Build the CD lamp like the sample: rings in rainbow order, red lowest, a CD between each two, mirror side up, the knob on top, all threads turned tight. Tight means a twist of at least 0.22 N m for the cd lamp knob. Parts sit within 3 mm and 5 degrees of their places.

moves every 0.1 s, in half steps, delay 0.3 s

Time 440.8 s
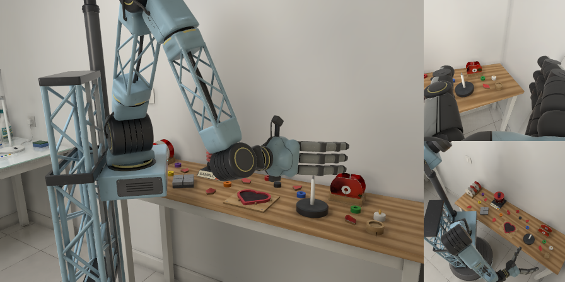C515 R566572485581510558558499419152t500408676i530590678m500590678r470590678e463464476

hold
R500498500
R500490500e500490500
R500480500e500480500
R500472500e502470498
R500464500e502464498
R500456500e500456500
R500448500e497452507
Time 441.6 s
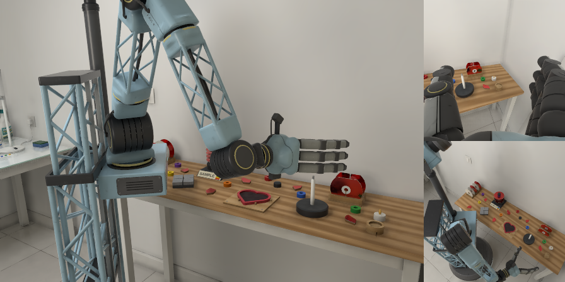C515 R566570485581510558558499419152t500408676i530590678m500590678r470590678e463462477

R500446500e496450509
R500452502e497454505
R500456500e500458500
R500458500e500458500
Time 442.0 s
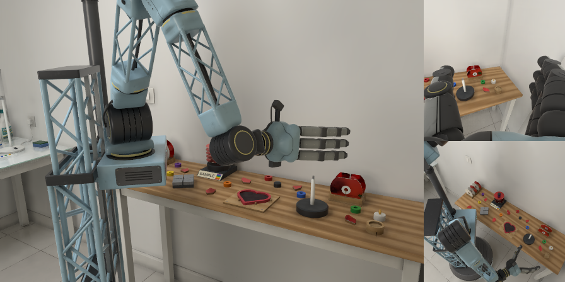C515 R566561485581510558558499419152t500408676i530590678m500590678r470590678e463453477

R500458500e500458498
R498458502e500458498
R500456500e500456500
R500458500e502458500
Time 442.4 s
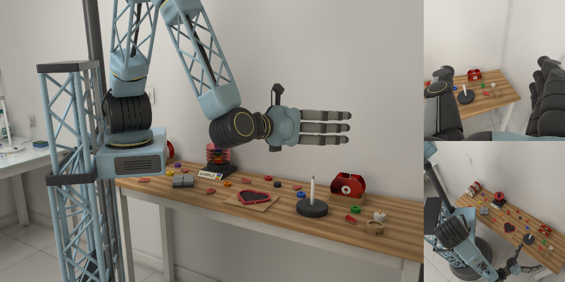C515 R566551485581510558558499419152t500408676i530590678m500590678r470590678e462444478

R500456500e500456500
R500458500e500458498
R500456500e500456500
R500458500e502458500
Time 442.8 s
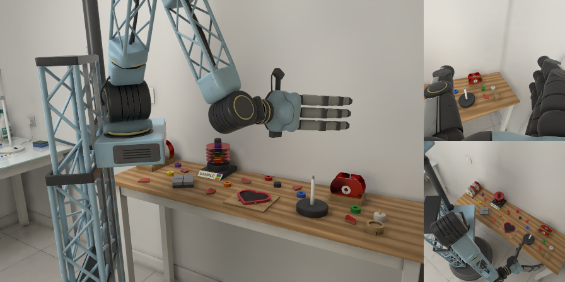C515 R566543485581510558558498419152t500408676i530590678m500590678r470590678e462435478

R500456500e500456500
R500456500e500456500
R500456500e500456500
R500458500e500458500
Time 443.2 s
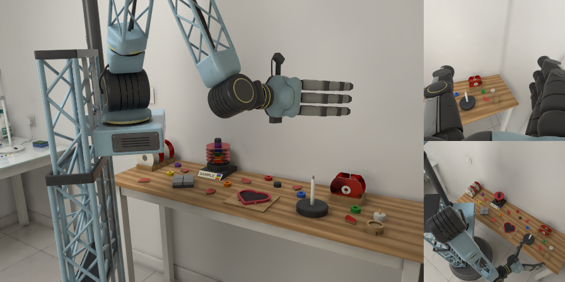C515 R566533485581510558558498419152t500408676i530590678m500590678r470590678e462426478

R500458500e500458500
R500458500e500458500
R500458500e500458500
R500460500e500460498
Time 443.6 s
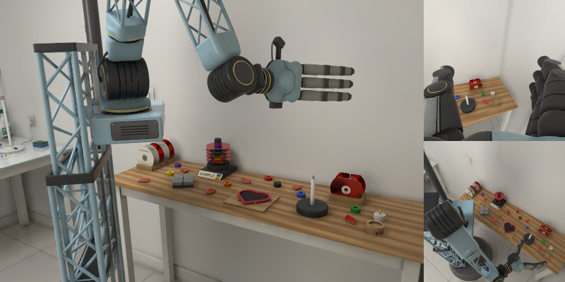C515 R566524485581510558558498419152t500408676i530590678m500590678r470590678e462417478

R500460500e500458498
R498460500e502458498
R498464502e503460495
R500472502e504468491
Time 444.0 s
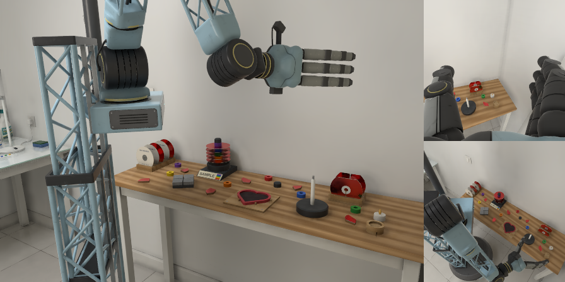C515 R566516485581510558558498419152t500408676i530590678m500590678r470590678e462408478

R500482500e503478493
R500492498
hold
hold
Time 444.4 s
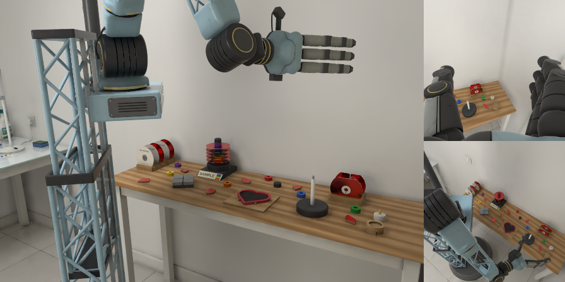C515 R566508486581510558558499419152t500408676i530590678m500590678r470590678e463400477

hold
hold
B500500503
B500500514
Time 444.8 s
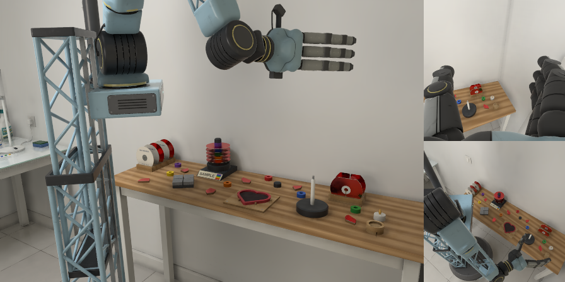C515 R566507485581510558558499419152t500408676i530590678m500590678r470590678e463399476

B500500530
R503498504 B500500546
R503498506 B500500558
B500500565
R498500502 B500500566
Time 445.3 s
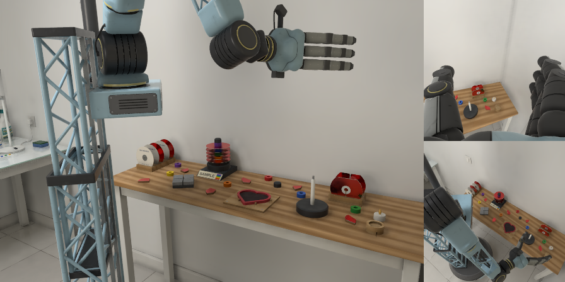C515 R567507491579510561561499421152t500408676i530590678m500590678r470590678e465399478

B500500563
B500500555
B500500543
B500500526
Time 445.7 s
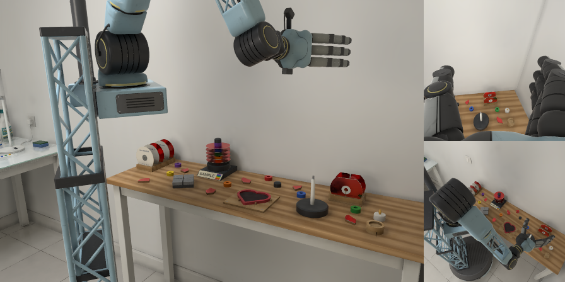C515 R573507519567510574574499433152t500408676i530590678m500590678r470590678e475399488

hold
R501500494
hold
hold
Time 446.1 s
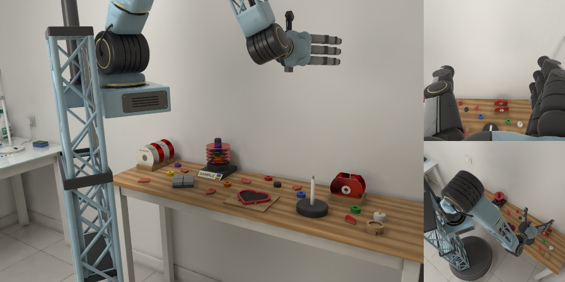C515 R574507540557510582582498443152t500408676i530590678m500590678r470590678e481399497

R498498502
hold
hold
hold
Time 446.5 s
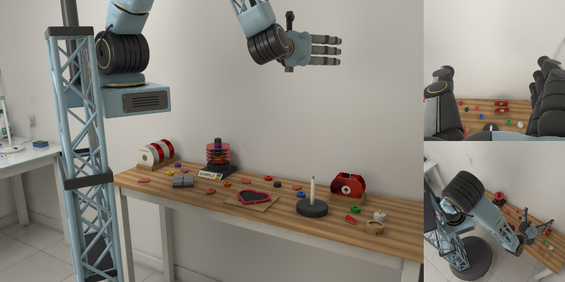C515 R575507539556510582582499443152t500408676i530590678m500590678r470590678e481399496

Ri500501500r500501500
Ri500508497r500508497
Ri500517491r500517491
Ri500528483r500528483
Ri500523485r500523485
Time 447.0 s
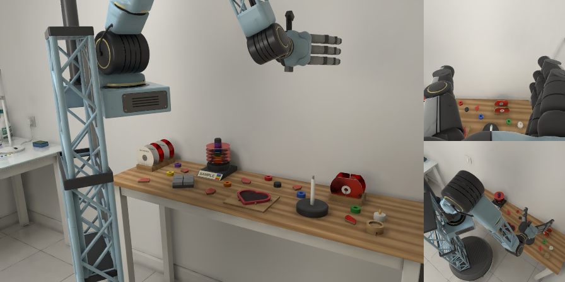C515 R574507540557510582582499443152t500408676i530591678m500590678r470591678e481399497

Ri500516489r500516489
Ri500508493r500508493
hold
Ri500502498r500502498
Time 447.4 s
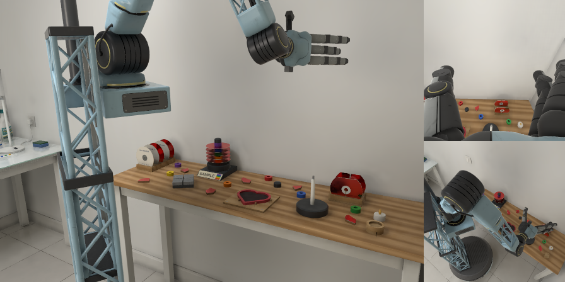C515 R574507540557510582582499443152t500407676i530619662m500590678r470619662e481399497

R500496500t500503500m500498500
R500482500t500506500m500494500
R499474504t500509500m500491500
R501486514t500510500m500490500
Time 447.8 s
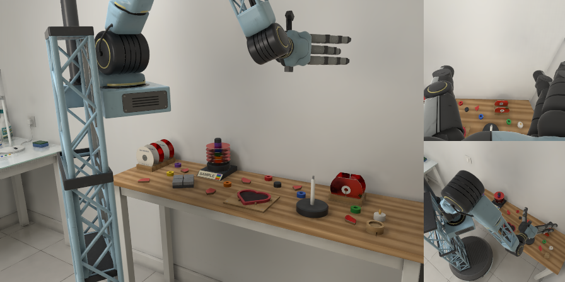C515 R574507540557510582582499443152t500407676i530621660m500590678r470621660e481399497

R503510526t500510499m500490499
R506538540t500508499m500490499
R508558553498502502500t500507500m500490500
R507572566494504503500t500506500m500490500
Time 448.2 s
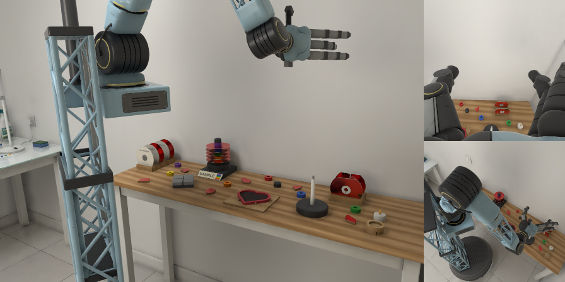C515 R574504541556510582582498443137t500418676i530622660m500579679r470622660e479397499

R508580572491508506500t500507500m500490500
R508584572488512511500t500507500m500489500
R506584572484514513500t500508499m500489500
R504584573482516514500t500508499m500489500
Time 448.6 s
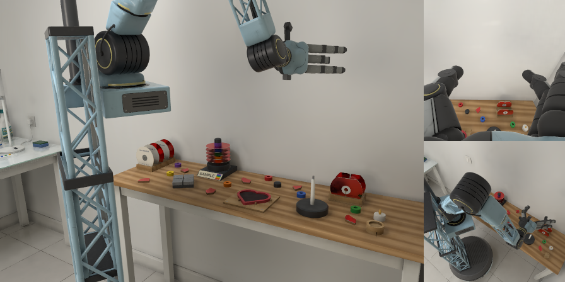C515 R576517553558513581581498442116t500427676i530622659m500566678r470622659e487402498

R504582573481518516500t500508500m500489500
R502584573479520518500t500509500m500488500
R500584571480520520500t500509500m500488500
R495586570480520520500t500510500m500495500
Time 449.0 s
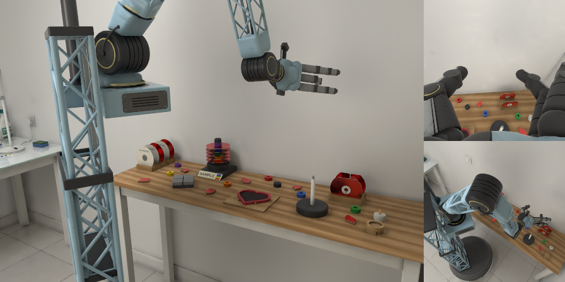C515 R578535568564526573575499434093t500436676i530622659m500552678r470622659e498407502

R493586569481518520500t500509500m500495500e551522584
R491584569481518520500t500509500e550524588
R490576563483518520500t500510500
R492552542488514513500t500501500
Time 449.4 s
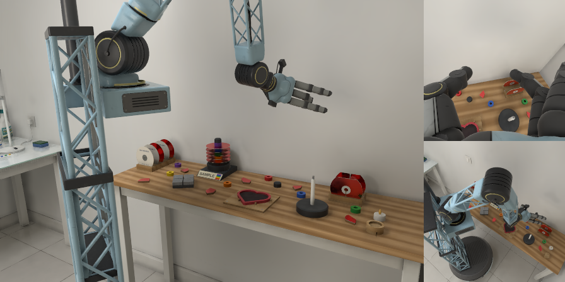C515 R578551580568542561567499426074t500444676i530622659m500541678r470622659e509411516

R494528524493508507500t500503500i500501499m500493499r500501499
R498516511495504505500i500503497m500499500r500503497
R498514511497504505500t500505500i500503497m500501500r500503497
R497516515497504505500t500505500
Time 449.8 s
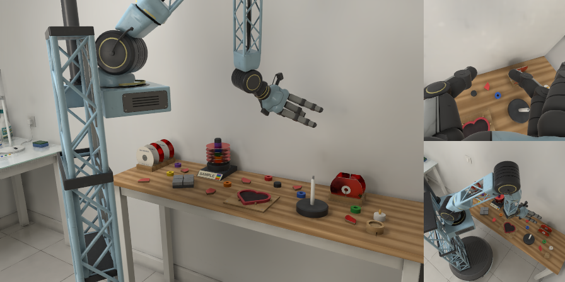C515 R576567593568556548558498419062t500453676i530622659m500539678r470622659e518416532

R497518515497504505500t500501500i500503497m500499500r500503497e503500556
R496518513497504505500t500503499i500501499m500494499r500501499e497496588
R499516515496504503500t500501500i500503497m500500501r500503497e491496602
R497516517496504503500t500502500i500505496m500503500r500505496e487498602
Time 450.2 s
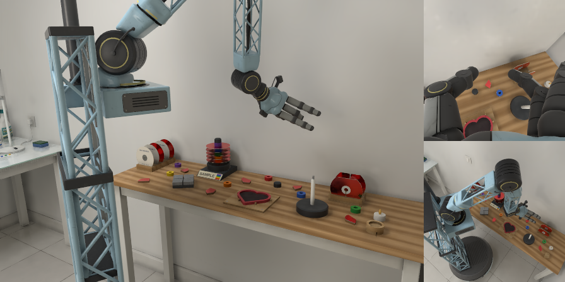C515 R575571595567559544556499417058t500457676i530621660m500538678r470621660e520417538

R496516513497504505500e483500603
R496518513497504505500m500502500e482502603
R497518515495504505500i500501499r500501499e478506604
R497518515495504505500e475510603
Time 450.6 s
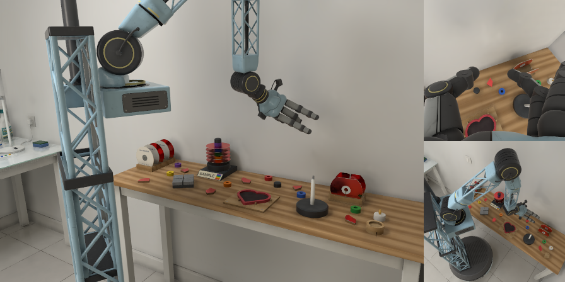C515 R575574598566562542554499416056t500458676i530623659m500537678r470623659e519417556

R497518515497506505500e473514599
R495518515496506503500e472518595
R495518515494504503500e471518591
R497518515495504505500e470520585
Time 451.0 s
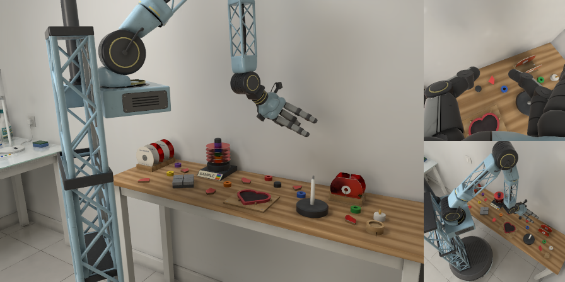C515 R574578600565565539552499415056t500459676i530625657m500539678r470625657e515418577

R496520513497504505500e473522579
R497518515497506505500e470526575
R493522518495506505500e465528582
R492530524495506507500e457536594
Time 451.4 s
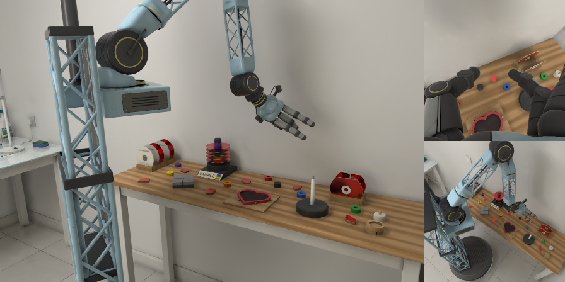C515 R574582604564568535550499413056t500459676i530625657m500539678r470625657e509422595

R491536528494508509500e453544595
R492540530494508509500e454544586
R490540531494510509500e456542578
R486556542492512514500e453552583
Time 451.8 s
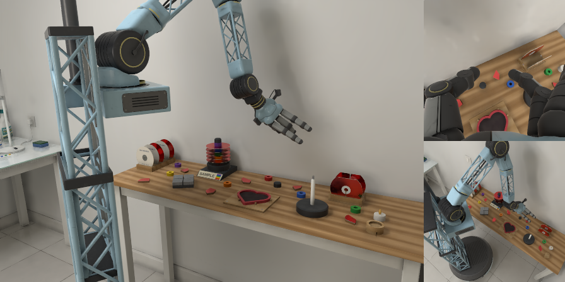C515 R572587607562571532547499412056t500459676i530625657m500539678r470625657e503428611

R481574557489516518500e444564590
R476588566488518523500e444574588
R476590566490518522500e451574575
R475588562492516520500e461574563
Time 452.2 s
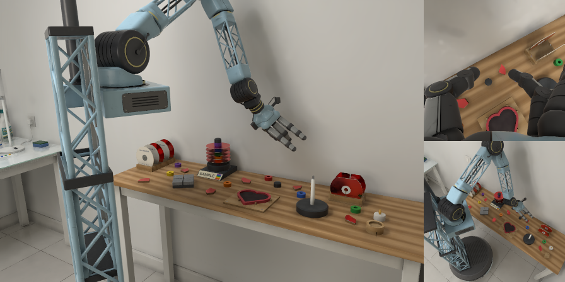C515 R570598615557579523540499408056t500459676i530625657m500539678r470625657e494437628

R475588560493512516500e466578556
R475584558494508511500e464582554
R475580552496506509500e459584553
R479560541e461570542
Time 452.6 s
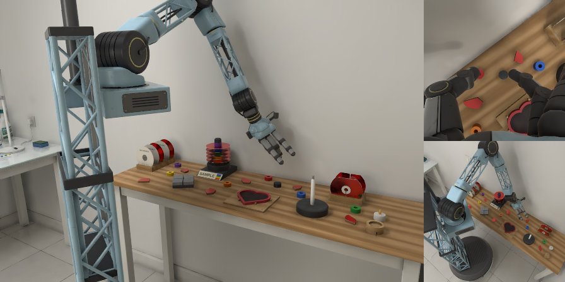C515 R565617628546588512529498404056t500459676i530625657m500539678r470625657e484452644

R485542527e473550528
R492520514e486526513
R499506504e498508502
hold
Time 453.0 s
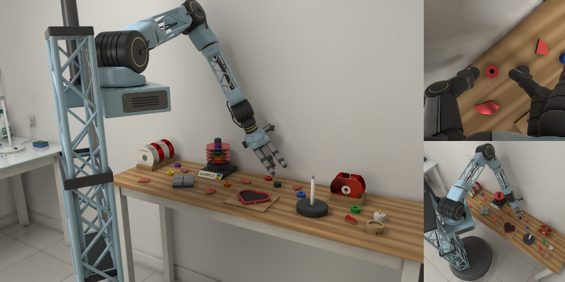C515 R560632638542590508525496403056t500459676i530625657m500539678r470625657e477468654

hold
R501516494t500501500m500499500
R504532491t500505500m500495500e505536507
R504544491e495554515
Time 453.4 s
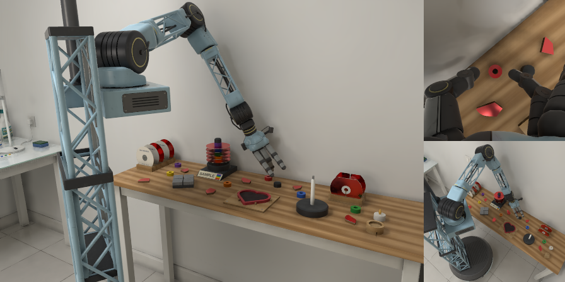C515 R560633639542590508525497403056t500459676i530625657m500539678r470625657e475471656

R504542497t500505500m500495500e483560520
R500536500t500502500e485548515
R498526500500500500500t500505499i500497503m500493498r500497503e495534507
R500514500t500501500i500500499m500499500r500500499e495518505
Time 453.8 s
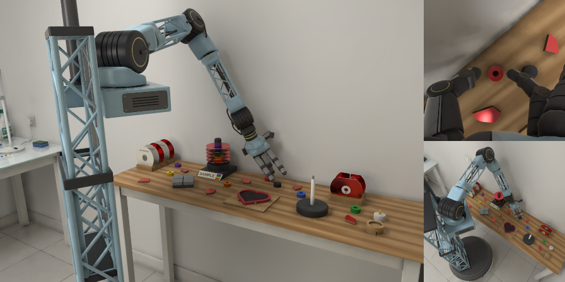C515 R561640638542590508525497403048t500463676i530625657m500534678r470625657e476478657

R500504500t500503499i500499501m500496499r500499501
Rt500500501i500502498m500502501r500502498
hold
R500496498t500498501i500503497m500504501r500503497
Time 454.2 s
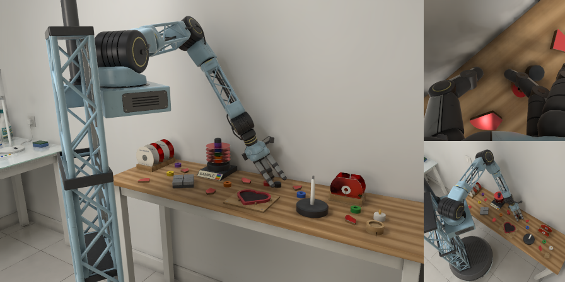C515 R561645638542590508525497403041t500466675i530623659m500530677r470623659e474485659

R500480500t500495500m500507500
R500458500500498500500t500494500m500507500
R498430498494488499500i500503497r500503497
R495410497487474498500
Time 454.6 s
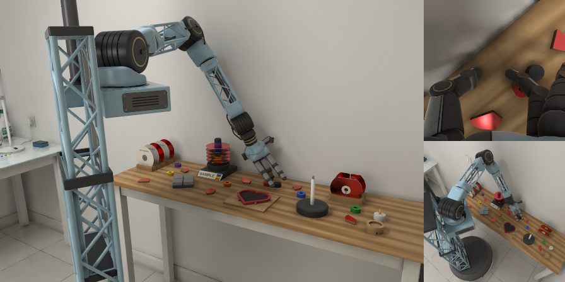C515 R560644638542590508525497403044t500465676i530623659m500532678r470623659e473485659

R493408495481458496500
R490420492476448492500i500504496r500504496
R488434490474444493500
R484442489472442493500
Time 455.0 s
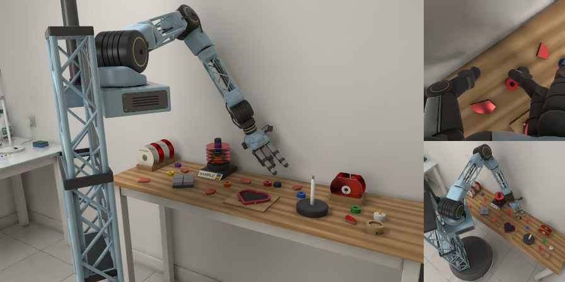C515 R560629637542590508537491408055t500460676i530622659m500538678r470622659e470474658

R482446483472442493500e432496515
R478450480472442493500e428506516
R471456475474442493500e422518519
R466464470474444493500e420532520
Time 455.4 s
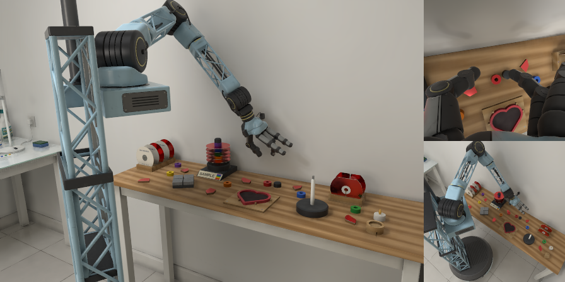C515 R557617636543590509566475429055t500460676i530622659m500538678r470622659e457468661

R461474467474444491500e420546520
R456484464474442493500e420560520
R454494462472442493500
R454504462472444493500
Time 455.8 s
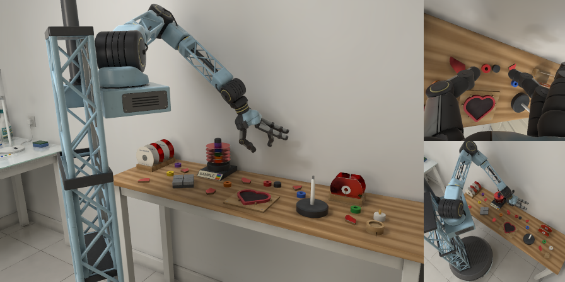C515 R551606630543590509588460474055t500460676i530622659m500538678r470622659e442471664

R456510462474444493500
R458516461474442493500
R458522461475442495500
R460526463475442495500
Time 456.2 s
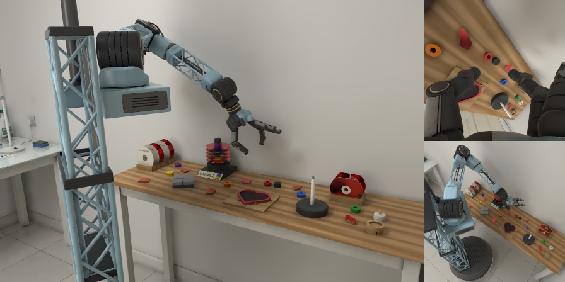C515 R541605623544589510587455520055t500460676i530622659m500538678r470622659e425485668

R469534465475444495500
R482542471475444495500
R502548481475444495500e487600486
R521548494475444495500e524552495
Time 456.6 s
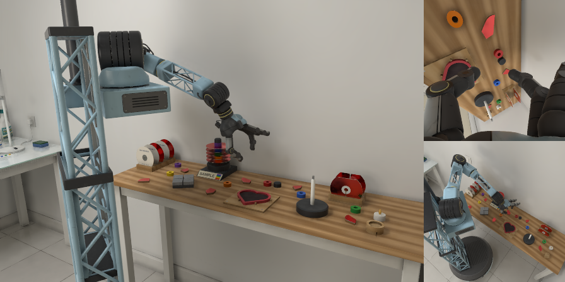C515 R532610615543590512567460562055t500460676i530622659m500538678r470622659e413507668

R536544505475444495500e554500508
R544538516475444495500e556496507
R549534521474442493500e558496505
R553534522474444493500e560496505
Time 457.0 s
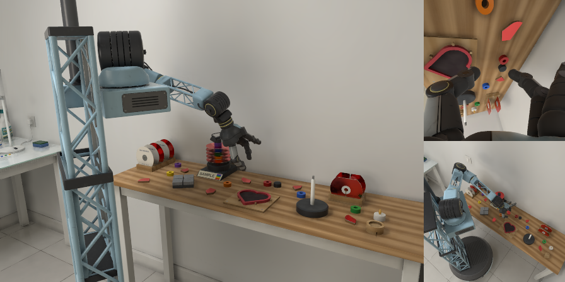C515 R534619612542590512535472590055t500460676i530622659m500538678r470622659e410526665

R565534530478450494500e570490505
R570536533483458495500e569500501
R559528529489474498500e555506497
R540518519496490499500e541492500
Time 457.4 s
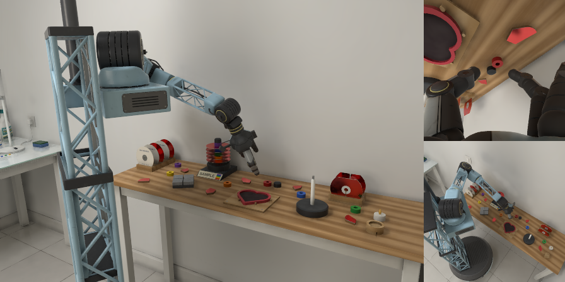C515 R544627617540591512494490599055t500460676i530622659m500538678r470622659e422525667

R520506510e525486501
Re509488502
R500500500500500500500
hold
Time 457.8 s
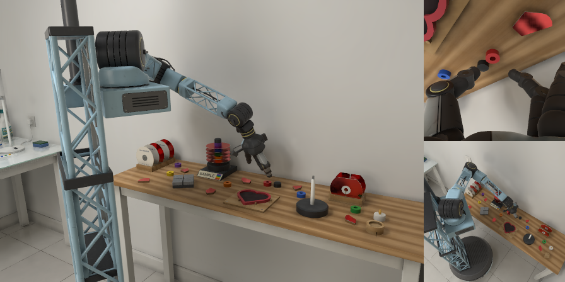C515 R555632622539591512478497598055t500460676i530622659m500538678r470622659e435525667

hold
R504516497t500502500i500503498m500498500r500503498
R507534495t500505500m500495500e520512496
R507548495t500505500e526514495
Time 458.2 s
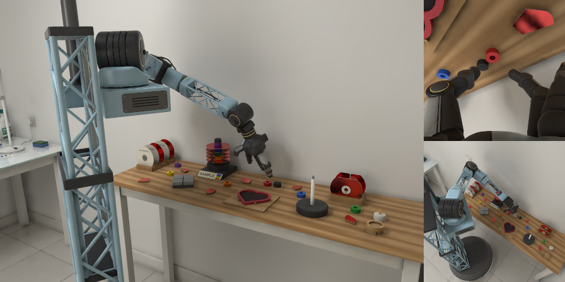C515 R556632622539591512478497598055t500460676i530622659m500538678r470622659e436523667

R504546497t500501500m500499500e524504497
R500540498t500504499i500499501m500495499r500499501e516510497
R500528500t500502500i500501500m500499500r500501500e508508498
R500516498m500498500
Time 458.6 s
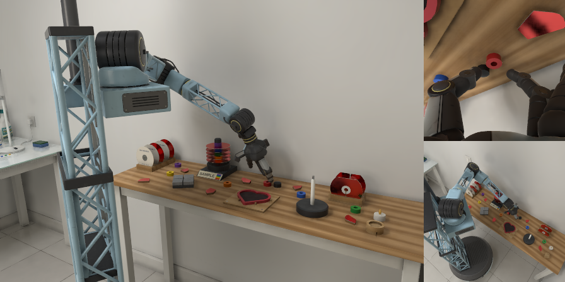C515 R557640621539591512478497598047t500464676i530624657m500534678r470624657e439525666

Rt500505499i500497503m500494499r500497503
Rt500501500i500499500m500499500r500499500
Rt500499500
Rt500501500m500500501
